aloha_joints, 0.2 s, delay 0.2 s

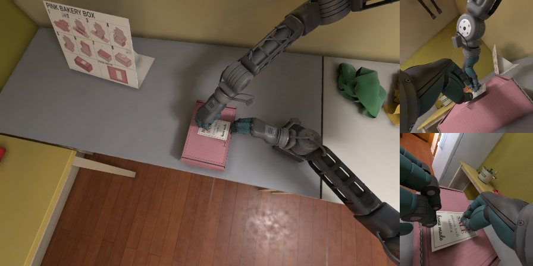R joints 51 20 -73 73 50 -35 7, 614 32 876, 13 13 -98, 67 72 18, 0, tips 15 46 122, 22 52 126, 4 49 124, -12 51 121. L joints -4 15 -45 102 -82 -42 89, 504 35 906, 79 -3 -62, -61 8 -79, 20, tips 15 -29 124, 21 -64 125, 4 -64 125, -13 -65 121. Torso joints 672. Base. Camera 541 273 1545, 14 -29 -95, -98 -18 -9
[-0.068, 0.266, -0.779, 1.778, -1.434, -0.729, 1.546, 0.21, 0.015, -0.029, 0.124, 0.021, -0.064, 0.125, 0.004, -0.064, 0.125, -0.013, -0.065, 0.121, 0.894, 0.346, -1.270, 1.283, 0.866, -0.603, 0.117, 0.00, 0.015, 0.046, 0.122, 0.022, 0.052, 0.126, 0.004, 0.049, 0.124, -0.012, 0.051, 0.121, 0.672, 0.000, 0.000, 0.000]

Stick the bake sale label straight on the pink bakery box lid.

[-0.154, 0.483, -0.687, 2.076, -1.069, -0.667, 1.304, 0.21, 0.015, -0.029, 0.124, 0.021, -0.064, 0.125, 0.004, -0.064, 0.125, -0.013, -0.065, 0.121, 0.890, 0.344, -1.273, 1.275, 0.867, -0.600, 0.115, 0.00, 0.016, 0.058, 0.118, 0.020, 0.041, 0.121, 0.005, 0.046, 0.123, -0.012, 0.051, 0.121, 0.672, 0.000, 0.000, 0.000]
